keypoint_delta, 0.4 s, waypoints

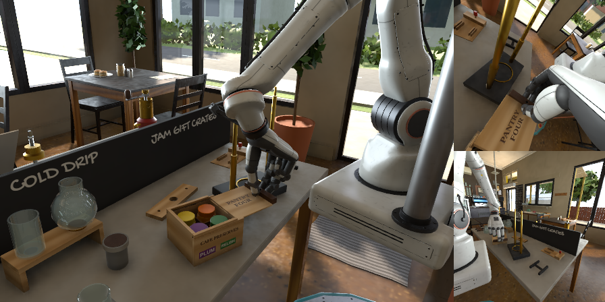R 110 440 811, -8 100 -5, 78 10 62, 13, tips 23 50 176, 33 85 177, 9 84 177, -14 61 80, -31 59 73. Base. Camera 1322, 1 38 92, 100 -4 0

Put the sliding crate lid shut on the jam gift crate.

R486501493511500506491498489t500515495i499492497m499493497r500500500l501500501
